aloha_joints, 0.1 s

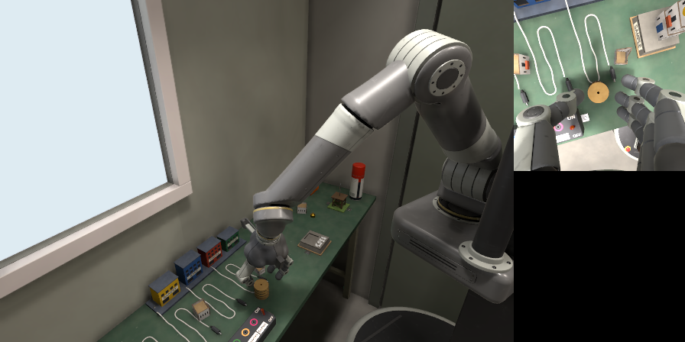R joints -91 40 -24 108 -11 35 149, 301 497 749, 29 -1 -96, 11 -99 4, 50, tips 0 -37 175, 30 43 178, 0 36 177, -30 44 178. Torso joints 646. Camera -240 778 1361, 80 -42 -42, -48 -87 -5
[-1.595, 0.700, -0.419, 1.878, -0.194, 0.614, 2.602, 0.33, 0.000, -0.037, 0.175, 0.030, 0.043, 0.178, 0.000, 0.036, 0.177, -0.030, 0.044, 0.178, 0.646]

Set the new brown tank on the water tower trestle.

[-1.597, 0.705, -0.418, 1.893, -0.188, 0.576, 2.609, 0.36, 0.000, -0.040, 0.176, 0.030, 0.039, 0.178, 0.000, 0.039, 0.178, -0.030, 0.039, 0.178, 0.646]
